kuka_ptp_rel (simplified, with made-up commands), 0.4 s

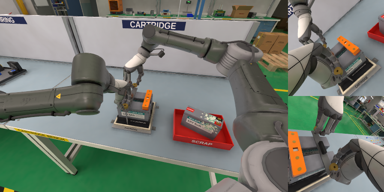R joints 78 64 -60 96 122 -73 -48, 632 -199 138, 0 0 -100, -9 100 0, 16, tips 16 34 134, 25 67 135, 7 65 134, -11 61 132. L joints 83 33 -66 128 58 -80 67, 502 -106 136, 0 0 -100, -71 70 0, 16, tips 16 -34 133, 26 -67 135, 6 -65 135, -11 -62 132. Torso joints 575. Base. Head -24 39. Camera 134 -35 485, 71 -31 -63, -40 -92 0

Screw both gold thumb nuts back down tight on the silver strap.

R: PTP_REL {A1 0.13, A2 -0.07, A3 0.14, A4 -0.46, A5 0.13, A6 -0.38, A7 -0.19}
R: GRIP(0.9)
L: GRIP(0.9)
L: SET_thumb({thumb_x 0.0, thumb_y 0.4, thumb_z 0.9})
